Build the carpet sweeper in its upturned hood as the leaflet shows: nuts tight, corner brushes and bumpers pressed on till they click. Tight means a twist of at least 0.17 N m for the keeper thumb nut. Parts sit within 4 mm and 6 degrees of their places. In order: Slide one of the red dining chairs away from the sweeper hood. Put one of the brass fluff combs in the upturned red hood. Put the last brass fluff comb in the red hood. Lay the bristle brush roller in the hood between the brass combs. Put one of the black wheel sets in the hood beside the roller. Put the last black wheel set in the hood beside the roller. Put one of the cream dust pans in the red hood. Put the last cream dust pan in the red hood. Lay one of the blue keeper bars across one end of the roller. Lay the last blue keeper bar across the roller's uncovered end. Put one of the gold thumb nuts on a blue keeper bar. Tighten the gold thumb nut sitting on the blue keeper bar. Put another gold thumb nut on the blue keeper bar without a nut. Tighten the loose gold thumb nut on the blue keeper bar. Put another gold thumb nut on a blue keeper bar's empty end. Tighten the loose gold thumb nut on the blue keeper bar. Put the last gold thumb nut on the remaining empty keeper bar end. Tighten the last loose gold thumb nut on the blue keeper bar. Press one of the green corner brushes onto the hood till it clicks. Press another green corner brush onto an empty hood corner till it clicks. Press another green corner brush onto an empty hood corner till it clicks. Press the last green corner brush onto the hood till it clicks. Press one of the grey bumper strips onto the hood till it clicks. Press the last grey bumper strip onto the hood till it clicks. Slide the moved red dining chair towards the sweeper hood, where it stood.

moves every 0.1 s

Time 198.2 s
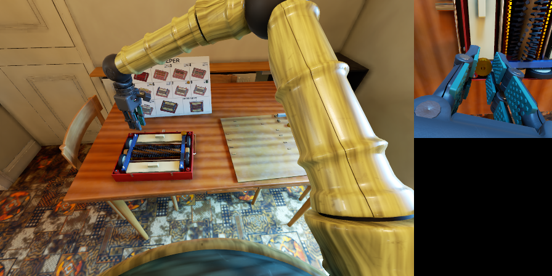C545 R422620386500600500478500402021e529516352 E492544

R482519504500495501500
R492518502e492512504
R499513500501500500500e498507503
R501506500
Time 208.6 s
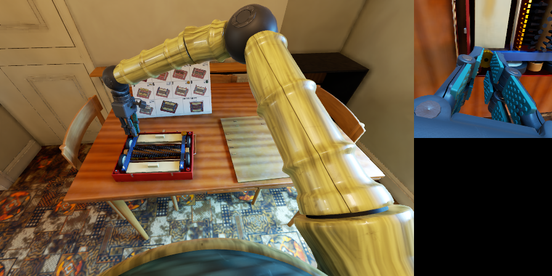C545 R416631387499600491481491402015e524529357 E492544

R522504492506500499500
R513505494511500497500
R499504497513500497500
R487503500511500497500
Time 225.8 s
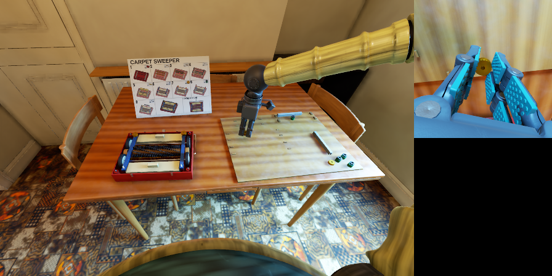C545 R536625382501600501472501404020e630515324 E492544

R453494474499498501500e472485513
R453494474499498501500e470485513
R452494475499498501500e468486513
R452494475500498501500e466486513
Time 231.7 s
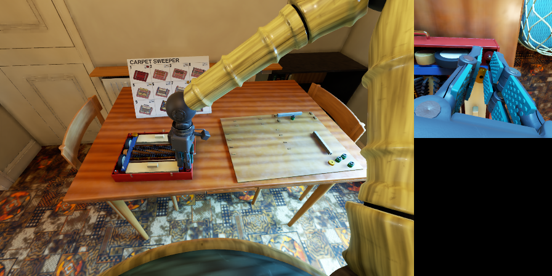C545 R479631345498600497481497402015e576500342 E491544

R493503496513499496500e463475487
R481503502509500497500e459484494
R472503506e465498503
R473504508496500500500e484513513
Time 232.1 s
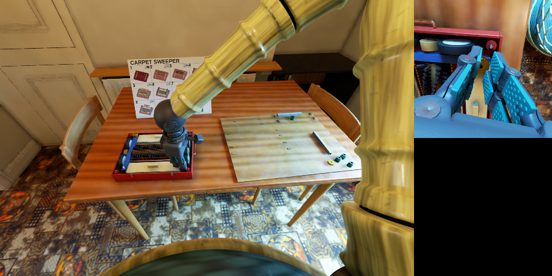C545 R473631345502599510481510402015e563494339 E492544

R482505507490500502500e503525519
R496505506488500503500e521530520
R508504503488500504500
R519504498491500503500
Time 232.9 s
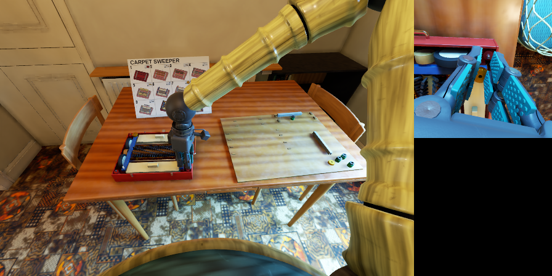C545 R479631345499600497481497402015e576500342 E492544

R492503498513500496500e464476488
R481503502509500497500e460485494
R473504506
R475504508496500500500
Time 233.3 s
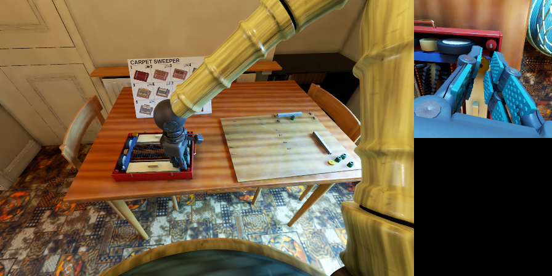C545 R473631345502599510481510402016e563494339 E492544

R482505508490500502500
R495505506487500504500
R508504503488500504500
R520504498492500503500e534519507
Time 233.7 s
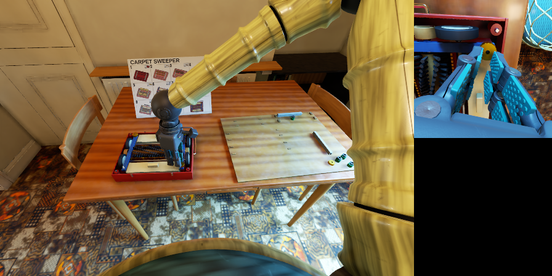C545 R470631347500600492481492402015e569504346 E492544

R527504494e532508499
R526504492504500500500e517492490
R520505492510499498500e498479485
R505505494512499496500e477474485
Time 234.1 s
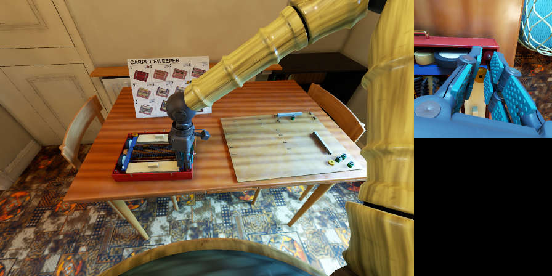C545 R479631345498600498481497402015e577501343 E492544

R492503497512500496500e462474487
R480503502509500497500e460484494
R473503506
R475504508496500500500
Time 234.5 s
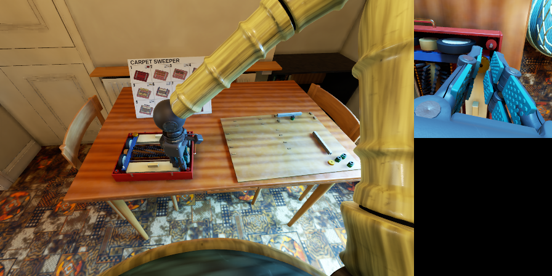C545 R473631345502599510482510402016e563494339 E492544

R482505507490500503500
R496505505487500504500
R509504503488500504500
R520504498492500502500e534519508
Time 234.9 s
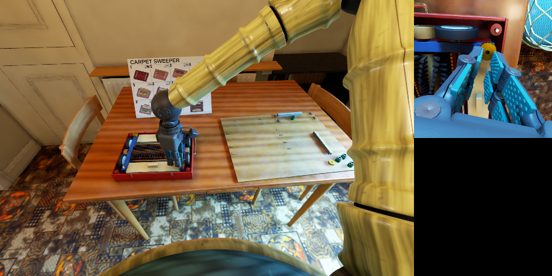C545 R470631347499600493481493402015e570505346 E492544

R527504494497500501500
R526504493504500500500
R520505492509500498500
R506504493512500497500
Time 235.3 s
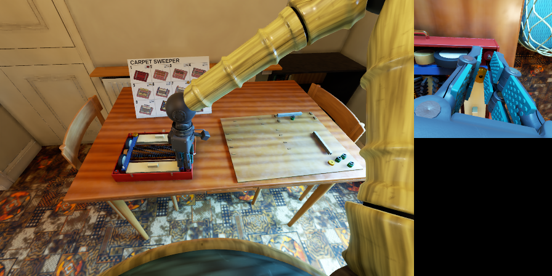C545 R479631345499600497481497402015e577502343 E492544

R493503497513500497500e464474486
R481503502509500497500e462486495
R472503506
R475504508496500500500
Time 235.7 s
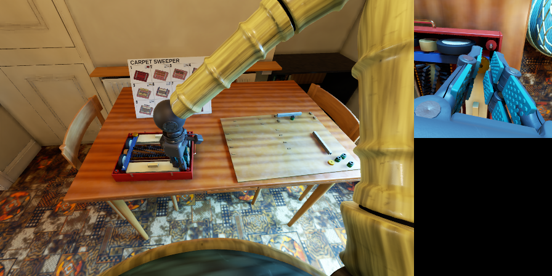C545 R473631345502599510481510402016e563495340 E492544

R482505508490500502500
R496504505487500504500
R508503503488500504500
R520504498492500503500e535520508
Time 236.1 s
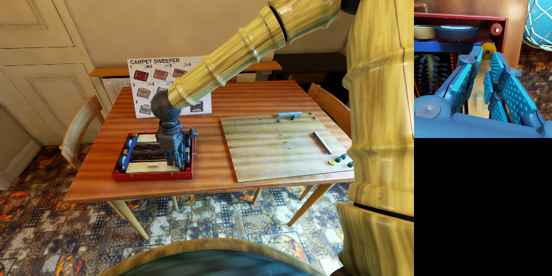C545 R470631347500600493481493402015e569505346 E492544

R528504494e534508499
R527504492504499500500e519492490
R520505492509500498500
R511504494508500498500
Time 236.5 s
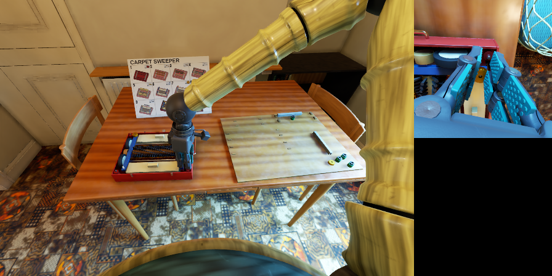C545 R479631345499600497481497402015e577502343 E492544

hold
hold
hold
R496503499505500497500
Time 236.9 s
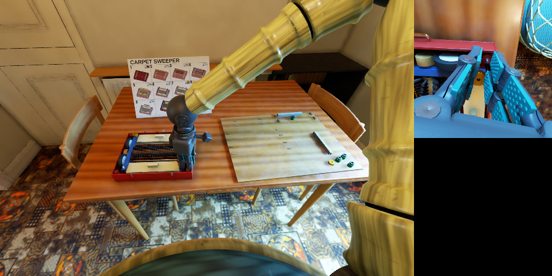C545 R480631345498600500481500402015e577500342 E492544

R488503500510500496500
R477503503508500497500
R472504506502500499500e469501505
R477504507495500501500e490517515
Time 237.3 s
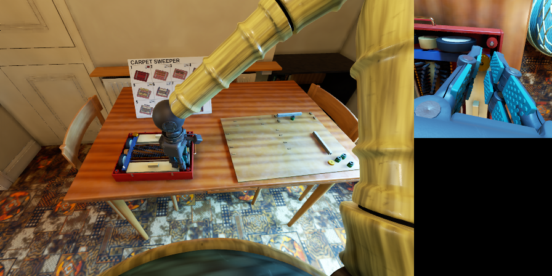C545 R472631346502600510481510402016e563495340 E492544

R486504507490500502500e508527520
R498504505487500503500
R510503502488500504500
R522503497493500503500
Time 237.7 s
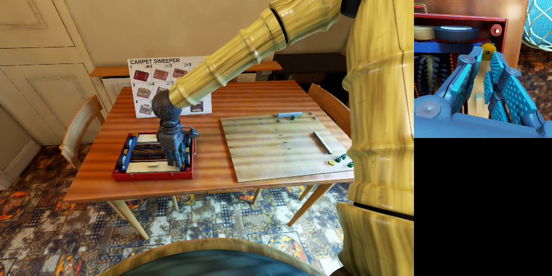C545 R470631347499600492481492402015e571506347 E492544

R528504493499500501500
R525504492505500499500e514489489
R517505492510500498500e497480486
R503504495513500497500e476473485
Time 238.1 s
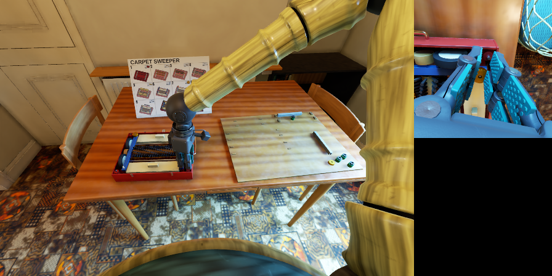C545 R479631345499600498481498402015e577502343 E492544

R491503498512500496500
R479503502507500497500
R472503506
R477504508495500501500
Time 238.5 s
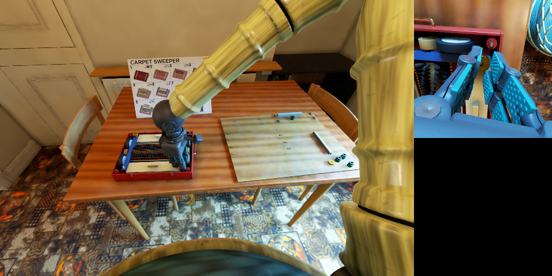C545 R472631345502600510481510402016e563495340 E492544

R485505507489500503500e510529521
R499504505487500503500e526532521
R511503502489500504500
R521503497493500503500
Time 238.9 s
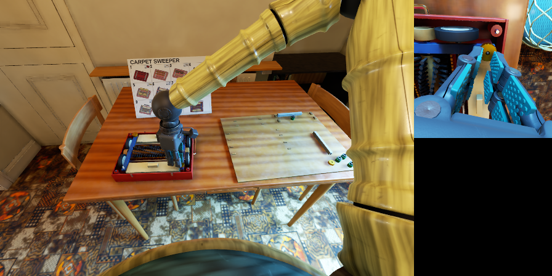C545 R470631347499600492481492402015e571506347 E492544

R528503493498500501500
R525504492505499499500
R517504493511500498500e497479485
R505503494513500497500e478475486
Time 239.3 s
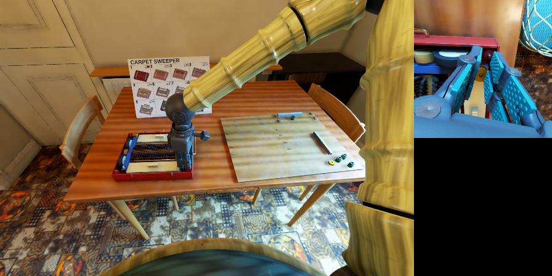C545 R479631345499600499481498402015e577502343 E492544

R494503497512500497500
R487502501508500497500
R484502503
R489500505496500501500
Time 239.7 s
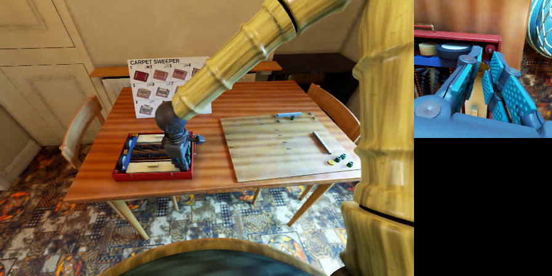C545 R475632345503599510482511402015e565495340 E492544

R497497505490500503513
R500497503491500503500
hold
hold
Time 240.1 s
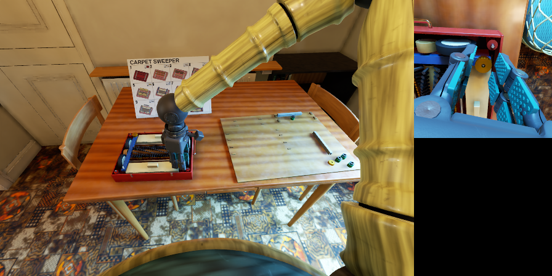C545 R474631346500600499481499402029e571501343 E492544

R500500499
R501504500
R500507500
R499506500
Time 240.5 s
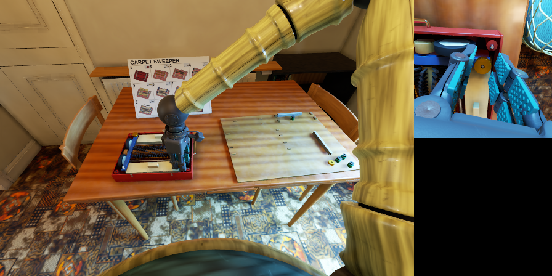C545 R474632346500600500481500402029e570501344 E492544

hold
hold
R500500500500500500471
Re502502501
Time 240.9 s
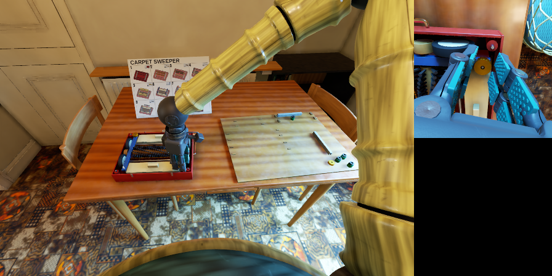C545 R474633346500600500481500402024e570501344 E492544

hold
hold
hold
hold
R500500499500505500500
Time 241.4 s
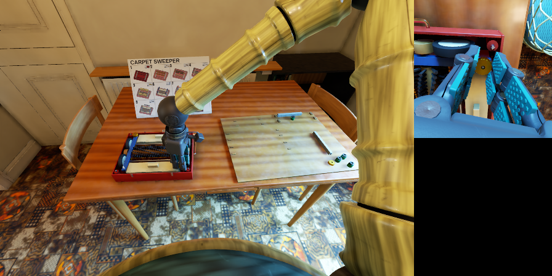C545 R474633346500600500481500402021e570502344 E492544

R500500499500510500500
R500500499500513500500
R500501499500513500500e495496497
R500501499500510500500
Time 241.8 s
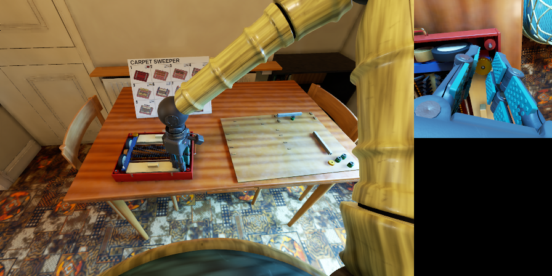C545 R474633346500600500466500406021e568500343 E492544

R500500500500499500500
hold
hold
hold
hold
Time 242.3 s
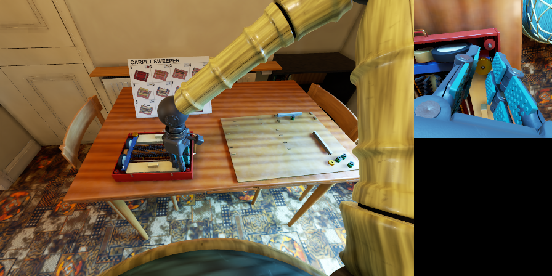C545 R474633346500600500467500406021e568499343 E492544

R500500500500500500510
R500500500500500500508
hold
hold
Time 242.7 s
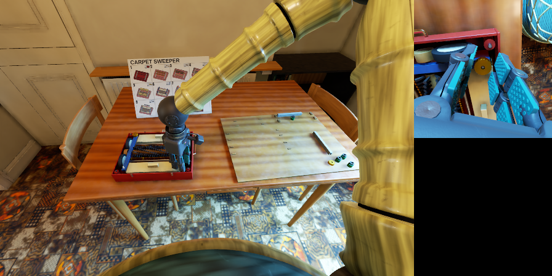C545 R474633346500600500467500406029e568499343 E492544

hold
R500494500500499500500
R501486500
R511479500500498500500
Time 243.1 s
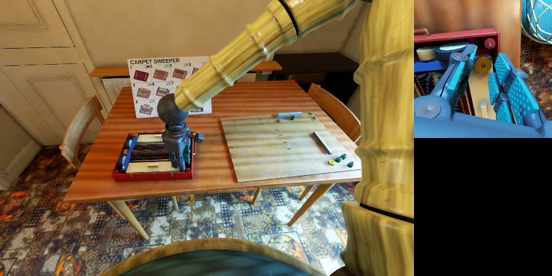C545 R474630346500600500467500405029e570498341 E492544

R523477501500496500503
R536483503500495500500e546499487
R547491504500495500500e553505487
R551498505500496500500e554507485
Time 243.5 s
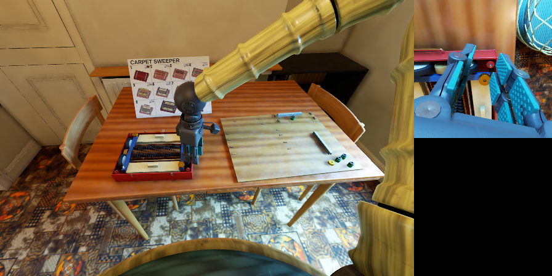C545 R489622347499600500474500403032e589497336 E492544

R552501504500496499503e552509483
R552502504500495499500e552512481
R552503504500495499500e552513478
R553503504500496499500e551515476
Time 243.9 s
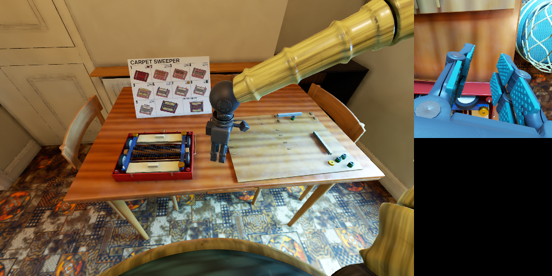C545 R512623349499600500481500402035e614503327 E492544

R552502504501496499503e551517474
R552503504501496499500e549520472
R553503504500496499500e548522469
R553503505500496498500e547524467
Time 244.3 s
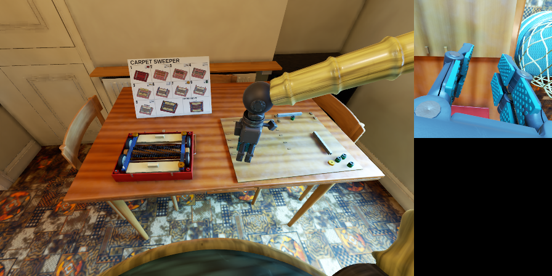C545 R535624351499600500487500401038e637512314 E492544

R553502504500495498503e545527465
R552502504500495499500e543530463
R552502504500496499500e541533462
R553503505500496498500e539538462
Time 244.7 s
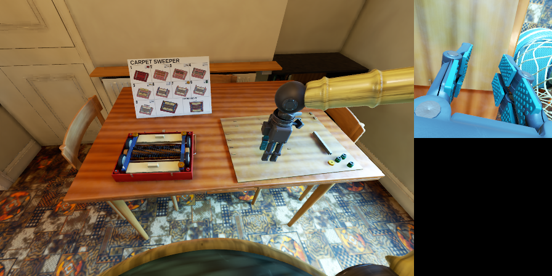C545 R558625353499600500494500400041e658527298 E492544

R553503505500496498503
R553502505501496498500
R552502504501496499500
R545502503500496499500
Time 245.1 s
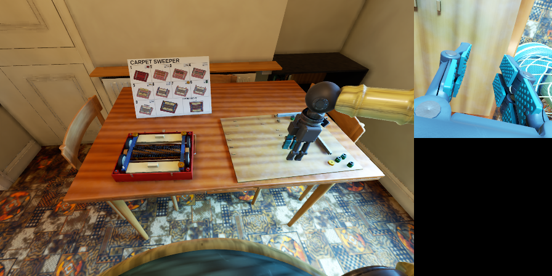C545 R581626356498600501501501400044e674550280 E492544

R537502503499497498500
R531502503500498498500e511553482
R531502502500498498503e508568485
R535501502500497498500e504568484
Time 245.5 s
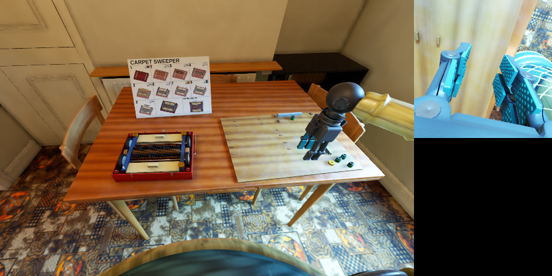C545 R596626357499600500505500400045e680578270 E492544

R539503503500497498503e502550481
R543503502499498498500e500535481
R547502503499498498500e501526478
R546504503500497498500e501513479
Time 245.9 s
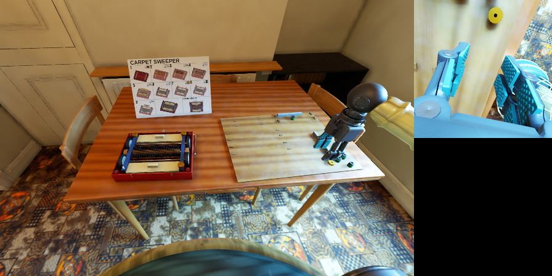C545 R614628359499600500510500400048e680598261 E492544

R541508502500496498500e502505480
R530509502e502499486
R517509502500499499500e501496493
R506506501e501496496
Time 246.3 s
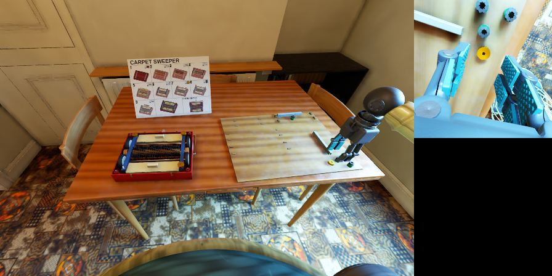C545 R627632360499600500514500401048e681599254 E492544

R501502500
hold
hold
hold
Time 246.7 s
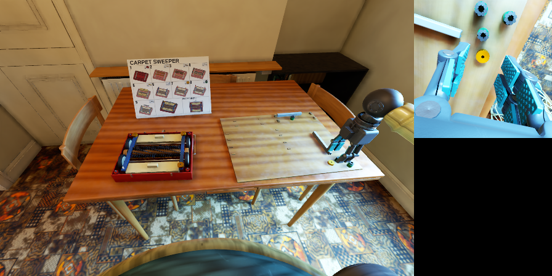C545 R628633360500600500514500401048e681599254 E492544

R499499500
R499499500
hold
hold
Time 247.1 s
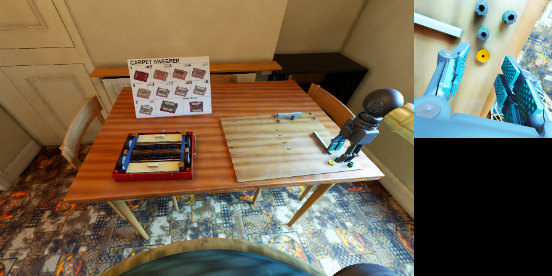C545 R628632360500600500514500401048e681599254 E492544

R498505500500500499496
R498510500500500499487
R498515499
R498518499
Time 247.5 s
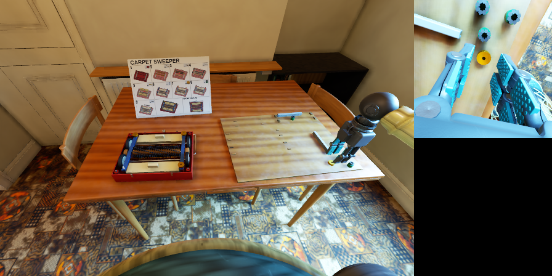C545 R627637360500600500514500401035e681599254 E492544

R498518499501499500500
R499514500
R499511499
R499508499
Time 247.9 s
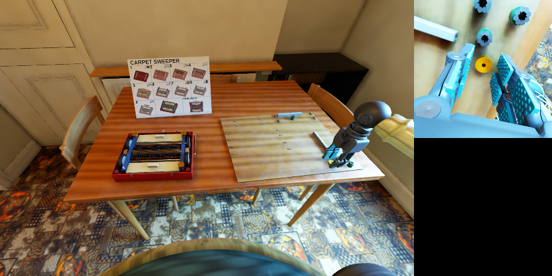C545 R627644360500600500515500401035e681600252 E492544

hold
R500501500
R499499500500500500465
R499499500
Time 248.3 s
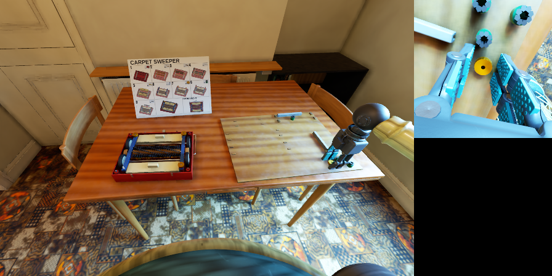C545 R627645360500600500515500401031e681600252 E492544

hold
hold
hold
hold
R499492500
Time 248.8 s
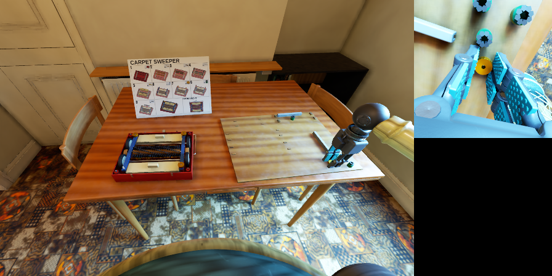C545 R627644360500600500515500401022e681600252 E492544

R497483500500499500500
R486476499500497500500
R472473498500495500500
R459478497500495500500
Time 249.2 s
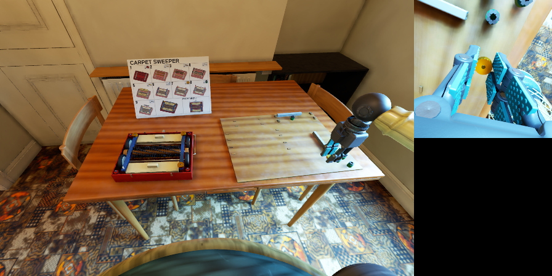C545 R618635359500600501520501402022e681596255 E492544

R450486497500495500500
R446491497500495500500
R445493497499495500500
R445495497499495501500
